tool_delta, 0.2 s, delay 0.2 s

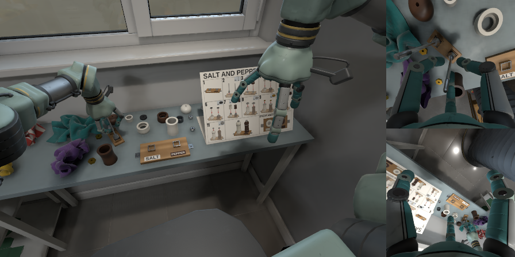R 170 252 315, 0 100 0, -93 0 -36, 142, tips 0 -82 147, 71 41 147, -71 41 147. L -333 486 513, -4 98 17, 93 -3 36, 28, tips 0 22 146, 19 -11 146, -20 -11 147. Base. Head -21 44. Camera 585, 0 70 71, 100 0 0

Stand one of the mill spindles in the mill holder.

R500500500500500500500 L502499500500500500491t500496500i496502500m504502500
